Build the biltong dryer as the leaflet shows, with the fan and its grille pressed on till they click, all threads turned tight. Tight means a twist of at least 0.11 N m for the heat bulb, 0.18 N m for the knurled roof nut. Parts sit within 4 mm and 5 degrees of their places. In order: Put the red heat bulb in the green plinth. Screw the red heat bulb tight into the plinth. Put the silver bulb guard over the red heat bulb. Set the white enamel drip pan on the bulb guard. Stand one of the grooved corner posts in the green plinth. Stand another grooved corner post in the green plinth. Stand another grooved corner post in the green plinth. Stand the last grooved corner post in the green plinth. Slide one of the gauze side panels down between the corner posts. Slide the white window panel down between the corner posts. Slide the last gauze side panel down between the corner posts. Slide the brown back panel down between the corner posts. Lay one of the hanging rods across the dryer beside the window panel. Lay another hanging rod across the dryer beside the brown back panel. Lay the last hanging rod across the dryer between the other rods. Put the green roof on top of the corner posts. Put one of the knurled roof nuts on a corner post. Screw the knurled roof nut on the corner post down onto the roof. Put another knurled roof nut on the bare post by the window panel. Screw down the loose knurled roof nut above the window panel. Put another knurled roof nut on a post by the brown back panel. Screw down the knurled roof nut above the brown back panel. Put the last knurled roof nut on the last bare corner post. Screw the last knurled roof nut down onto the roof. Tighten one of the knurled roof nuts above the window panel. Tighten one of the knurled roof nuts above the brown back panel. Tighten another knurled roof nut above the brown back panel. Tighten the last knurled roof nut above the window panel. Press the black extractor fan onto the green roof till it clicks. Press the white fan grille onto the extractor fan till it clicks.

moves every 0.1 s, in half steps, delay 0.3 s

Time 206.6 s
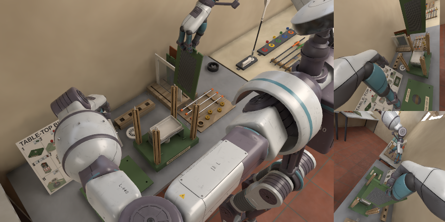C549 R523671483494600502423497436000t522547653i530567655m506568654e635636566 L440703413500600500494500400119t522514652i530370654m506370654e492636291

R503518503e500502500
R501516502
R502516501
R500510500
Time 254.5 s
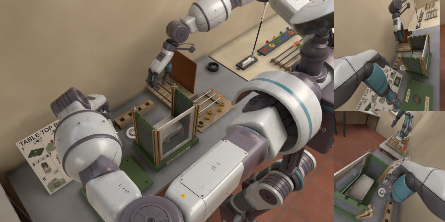C549 R492731499497600499425497434021t522537653i530578655m506579654e611645561 L440703413500600501494501400119t522514652i530370654m506370654e492636291

R547512630501500496500e563528512
R545512629e555524510
R545508629e548522506
R545514629e540522506
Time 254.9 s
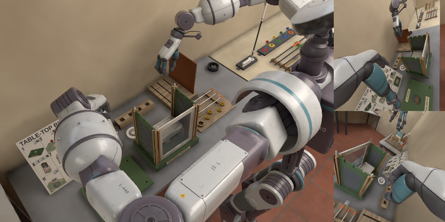C549 R501734525498600499425498434021t522537653i530578655m506579654e627652566 L440703413500600500494500400119t522514652i530370654m506370654e492636291

R543508629e534516503
R540512616e522516502
R533508595502500499500e514512502
R524506568e506508502
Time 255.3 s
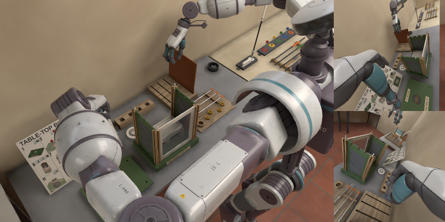C549 R511736552499600499425499434021t522537653i530578655m506579654e637658568 L440703413500600500494500400119t522514652i530370654m506370654e492636291

R515504545
R505500522
hold
hold
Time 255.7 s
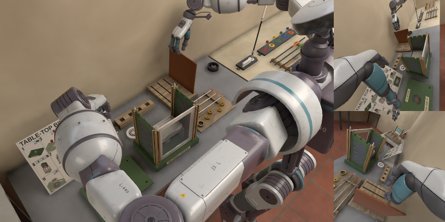C549 R518738572499600499425499434021t522537653i530578655m506579654e641661568 L440703413500600500494500400119t522514652i530370654m506370654e492636292

R500500500
hold
hold
hold
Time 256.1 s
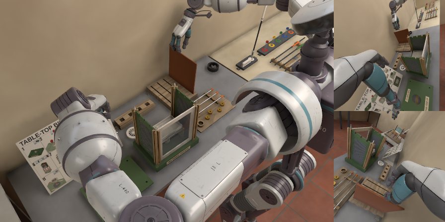C549 R518738575500600500425500434021t522537653i530578655m506579654e641661568 L440703413500600500494500400119t522514652i530370654m506370654e492636291

R505516503
R509534506
R512556509
R510564509e497528497
R507558506e492522498
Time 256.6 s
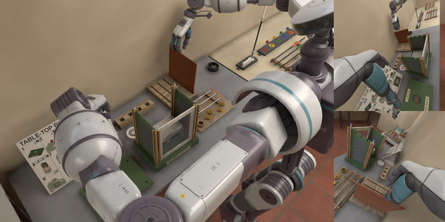C549 R519740576500600500425500434021t522537653i530578655m506579654e642661568 L440703413500600500494500400119t522514652i530370654m506370654e492636291

R501542502500500500500
R501524498
hold
hold
